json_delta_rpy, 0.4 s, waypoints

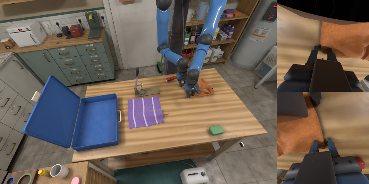R 436 -112 18, 10 14 -98, 0 -99 -14, 33. L 559 -98 20, 0 14 -99, 0 99 14, 35. Base. Camera 1151 -527 837, -66 3 -75, 14 99 -8

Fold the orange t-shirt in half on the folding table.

{"right": {"position": {"x": 0.0, "y": 0.0, "z": -4.0}, "rotation": {"roll": -0.3, "pitch": 0.0, "yaw": 0.0}}, "left": {"position": {"x": 0.0, "y": 0.0, "z": -4.0}, "rotation": {"roll": -0.5, "pitch": 0.3, "yaw": 0.1}}, "base": {"forward": 0.0, "left": 0.5, "turn_left": 0.0}}
